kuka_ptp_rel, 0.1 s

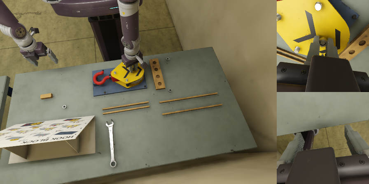R joints 33 14 56 105 0 4 -33, 273 -330 145, 0 0 -100, 0 -100 0, 94. L joints -12 42 30 107 -117 0 -30, 364 121 102, 1 0 -100, -35 94 -1, 18. Torso joints 889. Base. Camera 812 81 816, -39 6 -92, 16 99 0

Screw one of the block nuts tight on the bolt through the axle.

L: GRIP(0.0)
